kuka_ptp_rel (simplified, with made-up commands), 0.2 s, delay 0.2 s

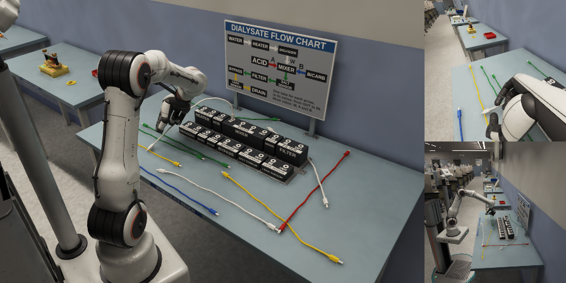R joints -36 19 104 28 62 -56, 384 450 102, -55 7 -83, 45 86 -23, 9, tips 24 45 154, 25 88 156, 9 62 105, -14 57 94, -30 55 84. Torso joints 455. Base. Camera -53 -631 836, 44 69 -57, 82 -57 -5

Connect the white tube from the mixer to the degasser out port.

PTP_REL {A1 -3.50, A2 -1.74, A3 2.41, A4 1.02, A5 -6.70, A6 -8.22}
GRIP(8.7)
